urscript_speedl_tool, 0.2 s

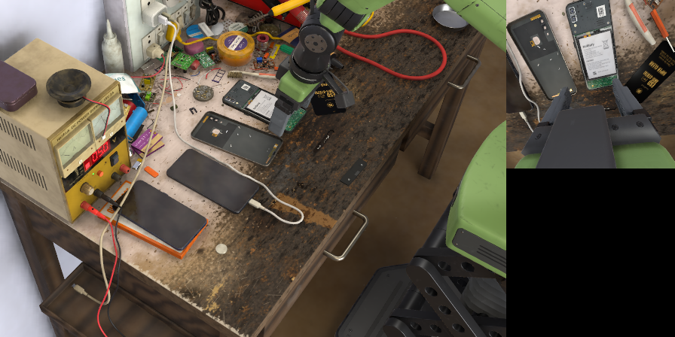R 111 957 920, -15 98 10, 56 0 83, 80. Camera 1759, 3 77 63, 100 -4 0

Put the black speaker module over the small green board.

speedl(in_tool([-0.214, -0.025, -0.038, -0.04, 0.00, 0.07]), a=5)
rq_move(39)
